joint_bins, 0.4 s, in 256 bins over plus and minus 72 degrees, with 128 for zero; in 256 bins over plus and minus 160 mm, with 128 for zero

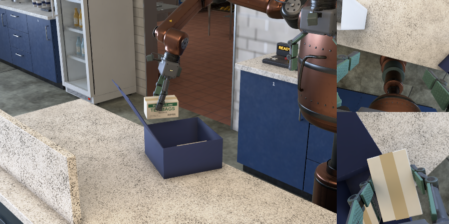R joints 36 102 -62 98 -95 49 45, 452 -593 214, 27 -16 -95, -50 -86 0, 79. L joints 97 60 -65 114 112 -98 77, 500 142 496, 0 0 -100, 0 -100 0, 138. Torso joints 678. Camera 1625 819 880, -61 -70 -36, -75 66 -2

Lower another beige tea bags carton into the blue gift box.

136 118 127 131 120 136 132 144 128 128 128 128 128 128 128 255 128
